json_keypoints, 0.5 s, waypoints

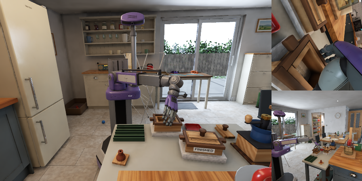R 694 302 84, -8 -41 -91, 99 -11 -3, 93, tips 15 -13 121, 22 109 117, 5 107 123, -12 101 119, -29 99 100. Base. Camera 1366 70 458, -96 8 -28, 9 100 -2
{"arm": {"points": [703.1, 351.6, 192.7, 637.6, 308.7, 85.6, 749.9, 295.8, 81.8], "thumb": [14.9, -13.0, 120.9], "index": [21.5, 108.7, 116.7], "middle": [4.9, 107.1, 122.6], "ring": [-12.4, 101.5, 119.3], "little": [-28.6, 99.1, 99.8]}, "base": [0.0, 0.0, 0.000]}

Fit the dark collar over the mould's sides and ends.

{"arm": {"points": [703.1, 350.9, 186.5, 639.2, 307.7, 79.1, 749.7, 295.0, 76.1], "thumb": [13.4, -2.9, 121.9], "index": [20.4, 96.3, 120.4], "middle": [5.1, 97.0, 124.4], "ring": [-12.3, 101.4, 119.4], "little": [-28.6, 99.0, 99.8]}, "base": [0.0, -0.1, 0.000]}
